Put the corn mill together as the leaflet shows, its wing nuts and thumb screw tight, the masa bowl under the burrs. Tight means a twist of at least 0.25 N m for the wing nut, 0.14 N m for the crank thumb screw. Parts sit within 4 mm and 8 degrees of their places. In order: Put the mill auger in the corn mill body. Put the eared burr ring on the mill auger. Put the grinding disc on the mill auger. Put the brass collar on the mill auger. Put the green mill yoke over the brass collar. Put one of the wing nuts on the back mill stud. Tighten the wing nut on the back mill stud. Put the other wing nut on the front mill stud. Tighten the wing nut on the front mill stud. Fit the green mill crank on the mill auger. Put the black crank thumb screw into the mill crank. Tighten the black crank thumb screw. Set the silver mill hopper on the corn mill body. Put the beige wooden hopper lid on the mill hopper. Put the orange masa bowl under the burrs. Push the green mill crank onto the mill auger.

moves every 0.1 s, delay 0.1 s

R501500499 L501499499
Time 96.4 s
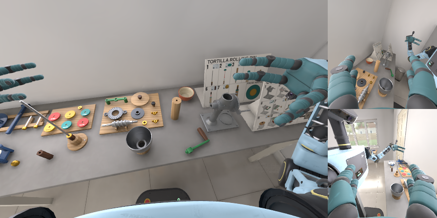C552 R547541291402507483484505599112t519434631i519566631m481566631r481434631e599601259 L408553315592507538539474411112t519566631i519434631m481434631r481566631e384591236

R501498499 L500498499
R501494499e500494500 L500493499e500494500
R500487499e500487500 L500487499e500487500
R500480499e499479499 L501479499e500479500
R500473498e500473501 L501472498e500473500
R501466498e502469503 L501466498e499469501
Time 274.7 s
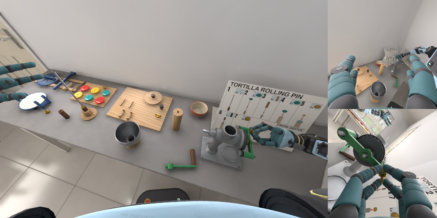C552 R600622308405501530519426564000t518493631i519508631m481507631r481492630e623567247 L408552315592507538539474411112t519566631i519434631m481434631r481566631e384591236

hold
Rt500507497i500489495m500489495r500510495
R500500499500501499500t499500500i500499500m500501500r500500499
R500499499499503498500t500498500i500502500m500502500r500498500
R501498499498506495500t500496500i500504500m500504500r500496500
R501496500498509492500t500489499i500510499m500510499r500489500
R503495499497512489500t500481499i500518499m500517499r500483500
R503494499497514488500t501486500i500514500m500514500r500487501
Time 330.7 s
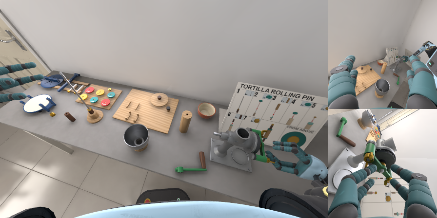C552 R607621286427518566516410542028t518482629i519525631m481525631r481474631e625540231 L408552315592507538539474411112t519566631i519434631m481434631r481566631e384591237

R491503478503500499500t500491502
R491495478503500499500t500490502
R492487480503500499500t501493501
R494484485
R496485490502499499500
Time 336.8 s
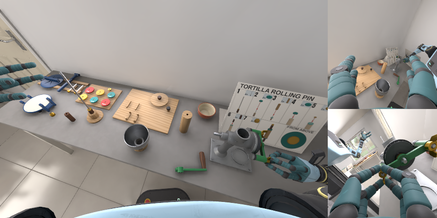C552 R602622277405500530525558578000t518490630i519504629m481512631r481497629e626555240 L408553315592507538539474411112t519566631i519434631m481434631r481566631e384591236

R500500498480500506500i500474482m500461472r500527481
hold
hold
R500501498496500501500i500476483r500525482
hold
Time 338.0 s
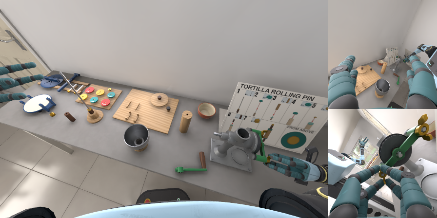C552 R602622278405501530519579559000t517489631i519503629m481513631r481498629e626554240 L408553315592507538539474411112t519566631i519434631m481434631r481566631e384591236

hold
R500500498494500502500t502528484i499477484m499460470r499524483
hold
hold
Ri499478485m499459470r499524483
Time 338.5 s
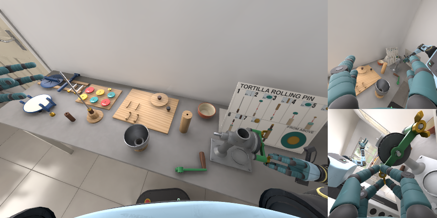C552 R602622278405500530517582554000t518488631i519503629m481513631r481499629e626555240 L408553315592507538539474411112t519566631i519434631m481434631r481566631e384591236

hold
hold
R499500495t496517489i500474479m500463475r500531475
Ri500471478
R499499498500500500500
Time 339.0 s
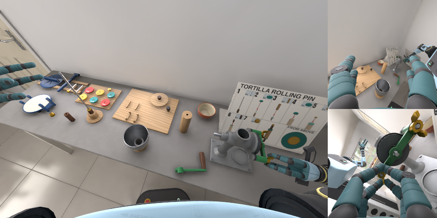C552 R602623277405500530517584552000t523500626i519504629m481511630r481496630e626555240 L408552315592507538539474412112t519566631i519434631m481434631r481566631e383591236

hold
Ri500470477
hold
Rt497513492i500471478m500465477r500530477
Rt497503497i500484489m500479488r500515489
Rt496484503i500507499m500502498r500491499
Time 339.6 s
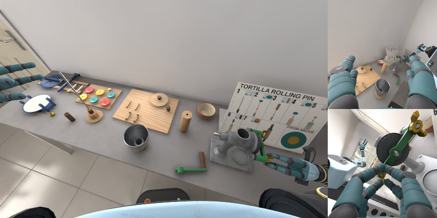C552 R602623278405500531517584552000t523500626i519507630m481511631r481496630e626555240 L408552315592507538539474411112t519566631i519434631m481434631r481566631e384591236

Rt496475504i500519501m500513500r500479501
Rt497474505i500519502m500516501r500478501
Rt498473506
R496497493t499473506i500506501m500506501r500493501
R497498496502500499500t498487502i500502500m500501500r500499500
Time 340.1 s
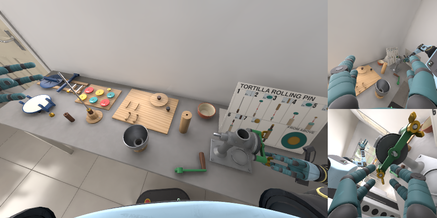C552 R602623277405500530516584551035t519474631i519525631m481525631r481474631e625555240 L408552315592507538539474411112t519566631i519434631m481434631r481566631e383591235

Rt500501500
Rt500507499r500501500
Rt500508499i500499499
Ri500499500
Rt500502500
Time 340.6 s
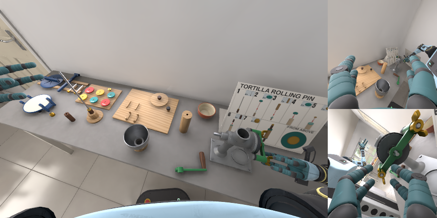C552 R602623278405500530517584552036t518474631i519525631m481525631r481475631e626555240 L408552315592507538539474412112t519566631i519434631m481434631r481566631e384591236

hold
R500499499
hold
hold
R499499499499499500500
hold
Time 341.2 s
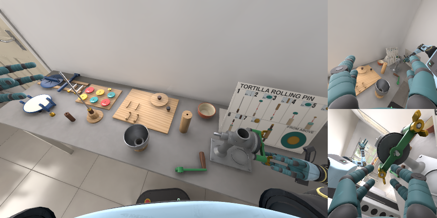C552 R602623278405500530517584552034t519475631i519525631m481525631r481475631e626555240 L408552315592507538539474411112t519566631i519434631m481434631r481566631e384591236

hold
hold
R504500497
R508500495503500500500
R510500494516500496500
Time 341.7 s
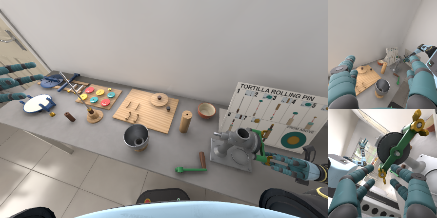C552 R602622278404500530516584552034t519475631i519525631m481525631r481475631e626555240 L408552315592507538539474411112t519566631i519434631m481434631r481566631e384591236

R509500495531500492500
R506499496543500488500
R503500498548500486500
R501500499550500485500
R500500499551500485500
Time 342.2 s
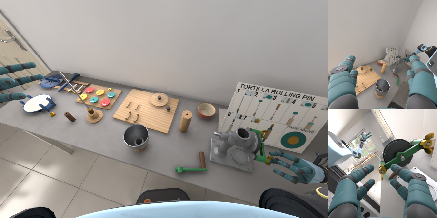C552 R605623276405500530526550583034t519475631i519525631m481525631r481475631e626556241 L408552315592507538539474411112t519566631i519434631m481434631r481566631e384591236

R499500499551500485500
R499499499551500486500
R500499499551500486500
R500499499551500485500
R500500499551500485500
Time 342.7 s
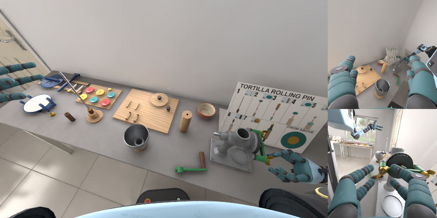C552 R605623276405500530529480594034t519475631i519525631m481525631r481475631e626556241 L408552315592507538539474411112t519566631i519434631m481434631r481566631e384591236

R500500499551500485500
R500500499551500485500
R500499499551500485500
R500499499551500485500
R499499498551500485500
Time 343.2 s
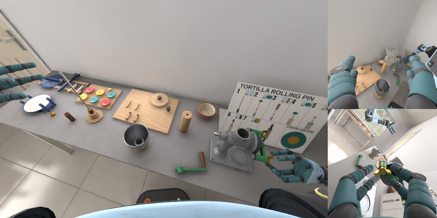C552 R605623276405500530518420557034t519475631i519525631m481525631r481475631e626556241 L408552315592507538539474411112t519566631i519434631m481434631r481566631e384591236

R499500498551500485500
R499500498551500485500
R500500499551500485500
R500500499551500485500
R500500499551500485500
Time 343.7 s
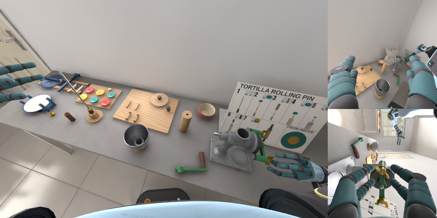C552 R605623276405500530498400492034t519475631i519525631m481525631r481475631e626556241 L408552315592507538539474411112t519566631i519434631m481434631r481566631e384591236

R500500499551500485500
R500499499551500485500
R499499499548500486500
R496499500535500490500
R492499501520500494500
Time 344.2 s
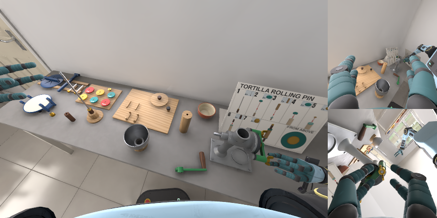C552 R605623276405500530479430432034t519475631i519525631m481525631r481475631e626556241 L408552315592507538539474411112t519566631i519434631m481434631r481566631e384591236

R490500502
R490500502
hold
hold
hold
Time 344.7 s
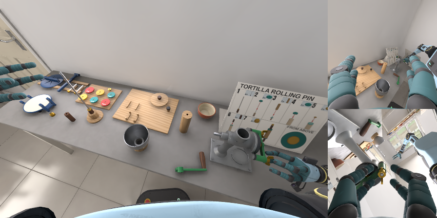C552 R602623277405500530477439424034t519475631i519525631m481525631r481475631e626555241 L408552315592507538539474411112t519566631i519434631m481434631r481566631e384591236

hold
hold
hold
R499500498
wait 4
Rt500505500i500495500m500496500r500505500
hold
Rt500505500i500494500m500496500r500505500
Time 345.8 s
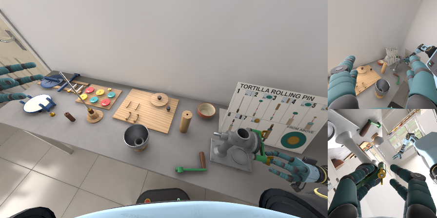C552 R601623277405500530476439425030t519477631i519523631m481524631r481477631e626555241 L408552315592507538539474411112t519566631i519434631m481434631r481566631e384591236

Rt500505500i500494500m500496500r500505500
Rt500505500i500495500m500496500r500505500
Rt500505500i500494500m500496500r500505500
Rt500505500i500494500m500496500r500505500
Rt500505500i500495500m500496500r500505500
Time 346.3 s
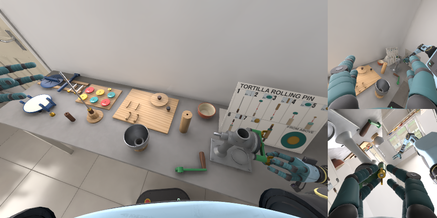C552 R601623277405500530476439425014t519485631i519515631m481518631r481484631e626555241 L408552315592507538539474411112t519566631i519434631m481434631r481566631e384591236

Rt500505500i500494500m500496500r500505500
Rt500505500i500494500m500496500r500505500
Rt500505500i500494500m500496500r500505500
R500499499t500499500i500495500m500496500r500505500
Rt500502499i500498499m500499500r500501499
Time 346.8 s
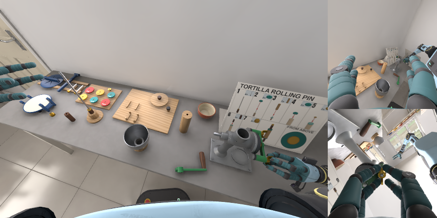C552 R602623277405500530476439425001t519490632i519508632m481512631r481490631e626555241 L408552315592507538539474411112t519566631i519434631m481434631r481566631e384591236

Rt500511495i500484492m500487494r500515493
Rt500521489i500472481m500474485r500528483
Rt500526484i500465472m500468477r500535474
R500499498499500500500i500465473m500471480r500534475
R500499498497500501500t500524485
R501499498491500503500r500533476
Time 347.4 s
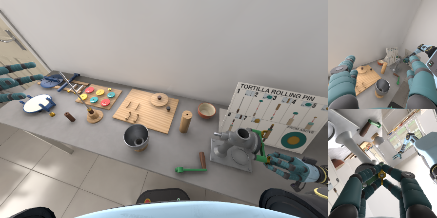C552 R601623277405500530476438425000t519492630i519506631m481507629r481493630e626555240 L408552315592507538539474411112t519566631i519434631m481434631r481566631e384591236

R501499498484500505500
R501499498477500507500
R501499498471500508500i500467475m500470479r500531477
R501499498471500509500i500469477r500529479
R501499499475500507500i500472479m500468478
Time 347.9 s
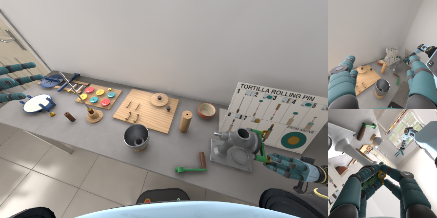C552 R601623277405500530481423439000t519490631i519502629m481510629r481495629e626555241 L408552315592507538539474411112t519566631i519434631m481434631r481566631e384591236

R501500501481500505500t497520487i500474478r500531476
R501501501485500504500r500531477
R501501501487500504500
R501502502487500504500r500530477
R502502502487500504500i500474479
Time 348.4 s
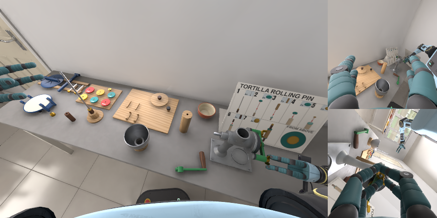C552 R602622277405500530488409461000t522493630i519499627m481511630r481495629e626555241 L408553315592507538539474411112t519566631i519434631m481434631r481566631e384591237

R502502502487500503500
R501501501501500500500i500473479
hold
hold
hold
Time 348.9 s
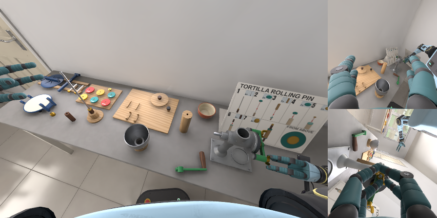C552 R602622277405499530490406466000t522492630i519500628m481511630r481496629e626555241 L408553315592507538539474411112t519566631i519434631m481434631r481566631e384591237

hold
R501500501497500500500
R501500501495500501500
R501500501493500502500
R501501501493500502500
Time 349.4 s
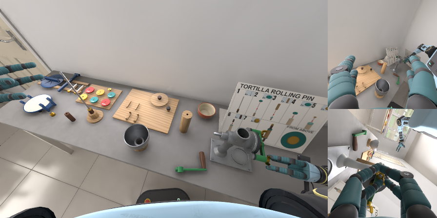C552 R601622277404499529491406467000t522492630i519500627m481511630r481496629e626555241 L408552315592507538539474411112t519566631i519434631m481434631r481566631e384591237

R501501501493500502500
R501501501494500501500
hold
hold
hold
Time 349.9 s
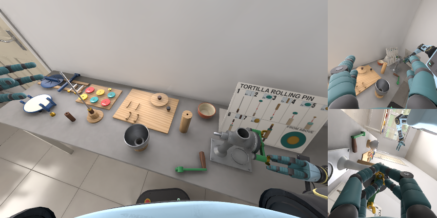C552 R601622277404499529492404472000t522492630i519500627m481511630r481496629e626554241 L408552315592507538539474411112t519566631i519434631m481434631r481566631e384591237

hold
R501500500500500500500
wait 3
R500500500500500500500i500473479
Rt497522486i500474479
Ri500475479
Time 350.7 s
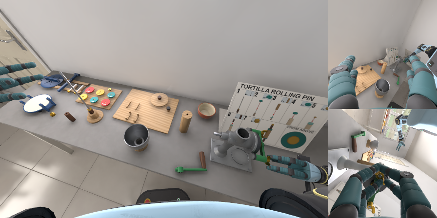C552 R601622276404499529492405471000t522492630i519500627m481511630r481495629e626554241 L408552315592507538539474411112t519566631i519434631m481434631r481566631e384591237

Rt497521486
R500500499500500500500i500476479
Rt497520487i500477480
Rt497519487i500478480
Rt497518487i500479481
Rt499517488i500480482
Rt499510493i500489490m500474485r500522485
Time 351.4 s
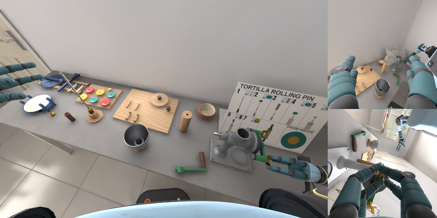C552 R601622276404499529492405470000t521492628i519500625m481511630r481495630e626554241 L408552315592507538539474411112t519566631i519434631m481434631r481566631e384591237

Rt500494500i500509501m500492496r500503496
Rt499482504i500526506m500508501r500487501
Rt499480505i500527507m500511502r500484502
Ri500520505m500511501r500482502
R500500500t498496501i500508502m500507501r500489502
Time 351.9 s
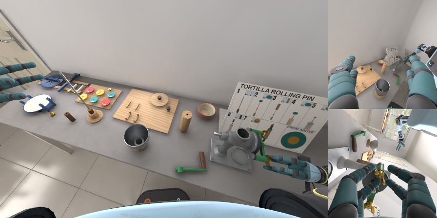C552 R601622276404499529492405470031t521475632i519522629m481518631r481484630e626554241 L408552315592507538539474411112t519566631i519434631m481434631r481566631e384591236

R500500500t498501500i500501501m500502500r500497501
R500501501505501498500t498503499i500498500r500501500
R501502501513501496500t499503500m500499500
R501502502522501493500t500503500i500497500
R501502502528500491500t500502500
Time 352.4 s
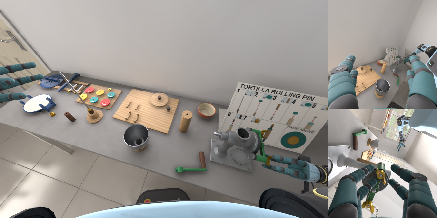C552 R601622277405499530489407464033t519475632i519525630m481522631r481478631e626554241 L408552315592507538539474411112t519566631i519434631m481434631r481566631e384591236

R501502502532500490500
R501501501530500491500t500501500i500499501
R501501501526500492500i500499501
R500500500517500495500i500499500
Rt500501500i500499500
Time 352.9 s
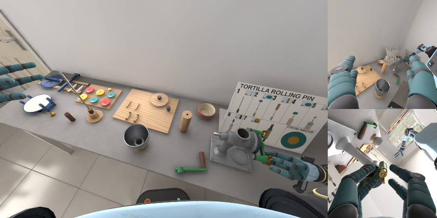C552 R602623278405500530479430432029t519477632i519523631m481521631r481479631e626555241 L408552315592507538539474411112t519566631i519434631m481434631r481566631e384591236

R499500499504500499500t500502499i500499500
Ri500499500
R500500499
hold
R500499499501500499500t500504500i500495500m500495500r500505500
R500498498503500499500
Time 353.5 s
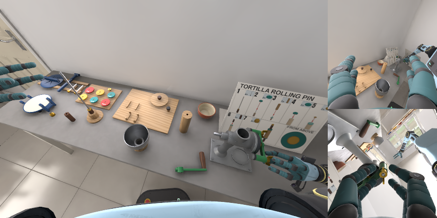C552 R602623278405500530478434428026t519480631i519521631m481521631r481479631e626556241 L408552315592507538539474411112t519566631i519434631m481434631r481566631e384591236

R499498498504500499500t500504500i500495500m500495500r500505500
R499498498503500499500t500504500i500495500m500495500r500505500
Rt500504500i500495500m500495500r500505500
R500499499t500504500i500495500m500495500r500505500
Rt500504500i500495500m500495500r500505500
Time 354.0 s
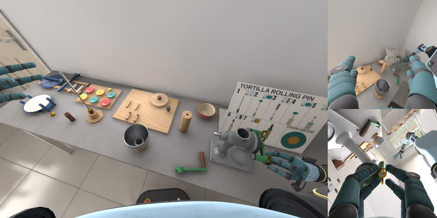C552 R602623278405500530477437426011t519486631i519514631m481513631r481486631e626555241 L408552315592507538539474411112t519566631i519434631m481434631r481566631e384591236

Rt500504500i500495500m500495500r500505500
Rt500504500i500495500m500495500r500505500
Rt500504500i500495500m500495500r500505500
Rt500504501i500500499m500500499r500500499
Rt500503499i500493497m500493497r500507497
R499500499501500500500t500512493i500478488m500478488r500522488
R500499499504500499500t500520486i500466477m500466477r500533478
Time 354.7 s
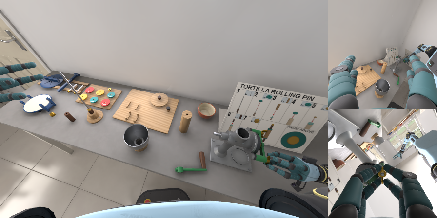C552 R602623278405500530477437426001t519492632i519510631m481509631r481491631e626555241 L408552315592507538539474411112t519566631i519434631m481434631r481566631e384591236

R500499499507500498500t500523485i500464473m500464473r500536474
R501500499510500497500t500522486m500465474
R501500499512500496500
R501500499514500496500t499520487i500465474m500467475
R501500499512500496500i500464474
